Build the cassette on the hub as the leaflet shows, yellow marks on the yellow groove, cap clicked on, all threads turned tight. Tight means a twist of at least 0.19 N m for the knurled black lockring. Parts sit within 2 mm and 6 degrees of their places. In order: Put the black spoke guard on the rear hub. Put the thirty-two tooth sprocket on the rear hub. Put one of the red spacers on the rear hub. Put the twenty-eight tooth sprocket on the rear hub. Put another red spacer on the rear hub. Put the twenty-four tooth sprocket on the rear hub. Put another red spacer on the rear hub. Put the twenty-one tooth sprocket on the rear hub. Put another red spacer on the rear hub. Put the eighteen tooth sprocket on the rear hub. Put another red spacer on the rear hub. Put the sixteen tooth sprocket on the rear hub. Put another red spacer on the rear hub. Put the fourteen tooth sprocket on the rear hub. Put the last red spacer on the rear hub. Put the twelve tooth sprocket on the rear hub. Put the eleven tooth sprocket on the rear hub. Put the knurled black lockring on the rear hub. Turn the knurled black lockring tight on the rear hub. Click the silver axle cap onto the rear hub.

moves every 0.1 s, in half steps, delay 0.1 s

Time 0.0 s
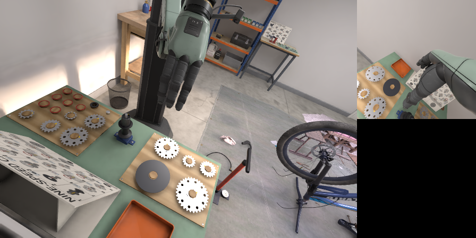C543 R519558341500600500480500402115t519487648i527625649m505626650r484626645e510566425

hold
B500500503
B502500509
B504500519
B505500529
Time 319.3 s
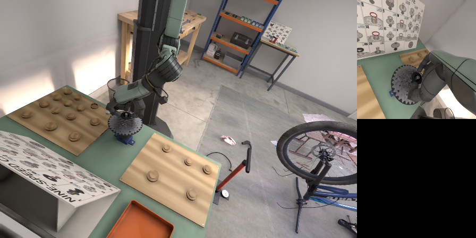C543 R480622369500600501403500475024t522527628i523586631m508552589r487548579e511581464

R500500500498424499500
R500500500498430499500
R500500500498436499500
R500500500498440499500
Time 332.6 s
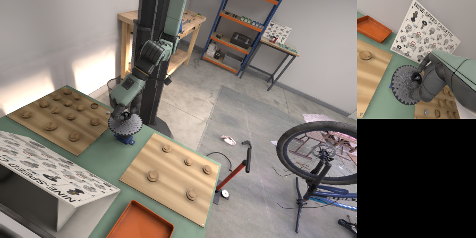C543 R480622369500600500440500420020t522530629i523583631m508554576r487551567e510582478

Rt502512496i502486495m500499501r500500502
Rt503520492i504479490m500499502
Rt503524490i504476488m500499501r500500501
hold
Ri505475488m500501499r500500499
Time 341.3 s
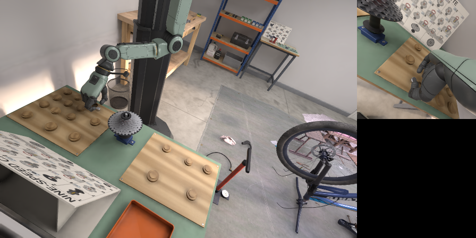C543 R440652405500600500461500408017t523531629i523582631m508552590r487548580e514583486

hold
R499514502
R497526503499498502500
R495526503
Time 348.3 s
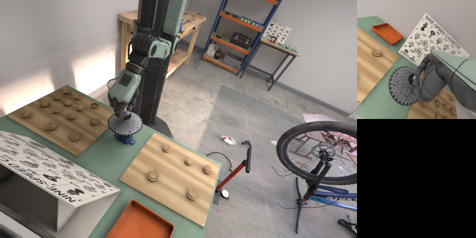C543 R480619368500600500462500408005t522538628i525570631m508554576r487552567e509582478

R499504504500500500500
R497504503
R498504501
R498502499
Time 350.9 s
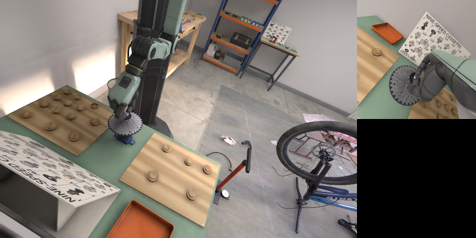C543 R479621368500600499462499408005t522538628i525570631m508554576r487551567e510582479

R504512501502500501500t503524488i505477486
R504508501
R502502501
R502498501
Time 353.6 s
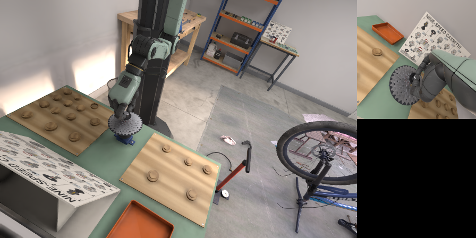C543 R480620369500600500462500407008t521536629i524573632m508554576r487551567e510582479

Rt501490500i499510498m500500507r500499506
Rt500491501i499509499m500500507r500499507
Rt500496500m500500506r500499506
Ri500503500m500499505r500499505
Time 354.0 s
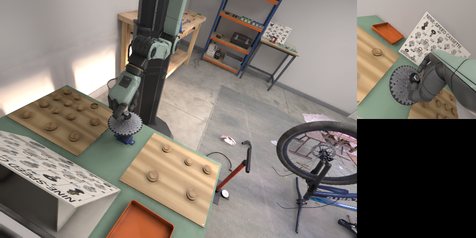C543 R480620369500600500462500407028t522523630i522587630m508553585r487549576e510582479

Rt500501499m500500503
R502494501
R502474501
R501454502
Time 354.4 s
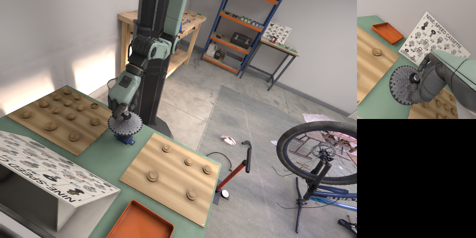C543 R480620369500600500462500408028t522524629i522589630m508553589r487549579e510582479

R502444507
R508442517
R517444536
R526450555
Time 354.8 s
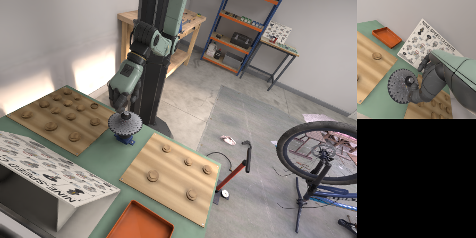C543 R481607371500600499462499408028t522524629i522589630m508553589r487549579e510582479

R530454564
R531460567
R528468558
R519476543
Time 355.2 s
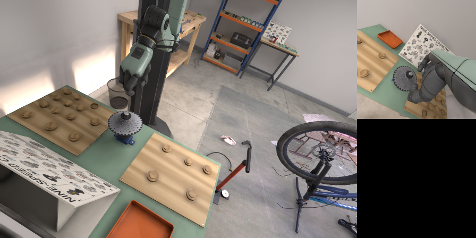C543 R487598384500600499462499408028t522524629i522589630m508553589r487549579e512583487

R511488522
hold
R500500500
hold
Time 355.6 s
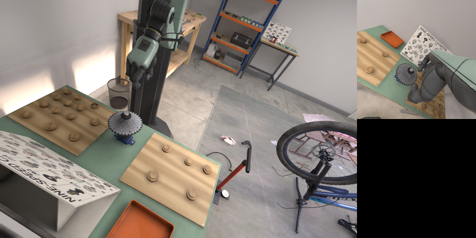C543 R489594389500600499462499408028t522524629i522589630m508553589r487549579e513582491

hold
hold
hold
hold
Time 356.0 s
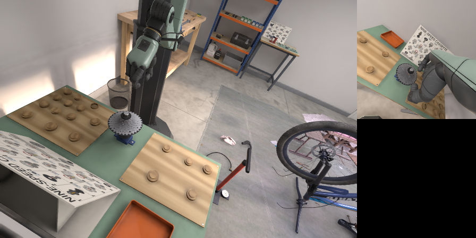C543 R489594389500600500462500408028t522524629i522589630m508553589r487549579e513582490

hold
hold
hold
hold
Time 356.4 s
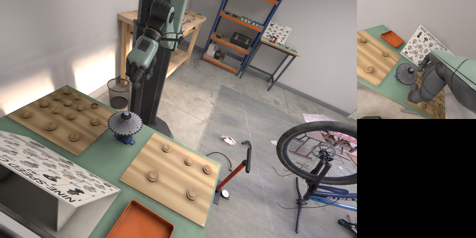C543 R489594389500600500462500408028t522524629i522589630m508553589r487549579e513582490

done
